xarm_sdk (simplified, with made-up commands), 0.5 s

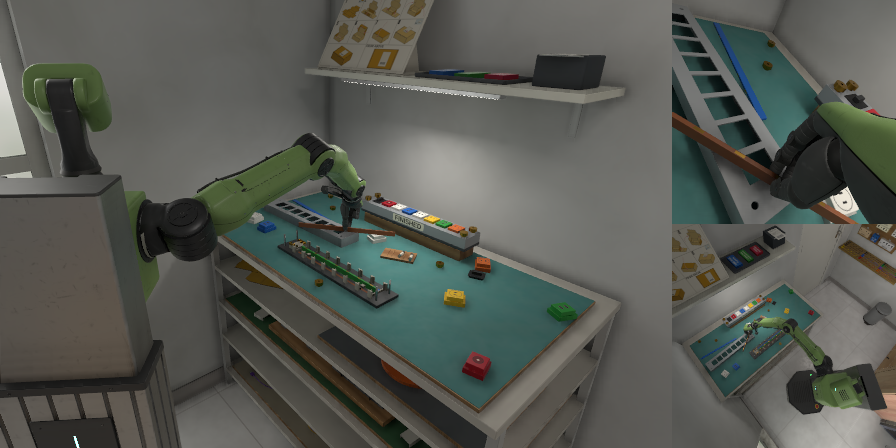R 604 -550 893, 4 9 -100, 95 -30 2, 2, tips 15 39 124, 23 56 126, 6 55 125, -10 41 57. Base. Camera -734 -391 1483, 91 -9 -40, -9 -100 1
arm.set_servo_cartesian([604.3, -550.1, 892.5, 179.1, -5.5, 72.7])
arm.set_gripper_position(17)
arm.move_thumb(15.1, 38.5, 124.2)
arm.move_index(23.4, 55.9, 125.6)
arm.move_middle(6.5, 55.1, 125.0)
arm.move_ring(-10.0, 41.4, 57.4)
base.move(0.0, 0.0, 0.0)

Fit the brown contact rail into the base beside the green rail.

arm.set_servo_cartesian([603.4, -548.8, 900.1, 179.1, -5.4, 72.7])
arm.set_gripper_position(0)
arm.move_thumb(16.2, 47.4, 121.4)
arm.move_index(22.7, 51.8, 124.5)
arm.move_middle(6.1, 51.0, 123.1)
arm.move_ring(-10.0, 42.3, 55.6)
base.move(0.2, 0.0, 0.0)
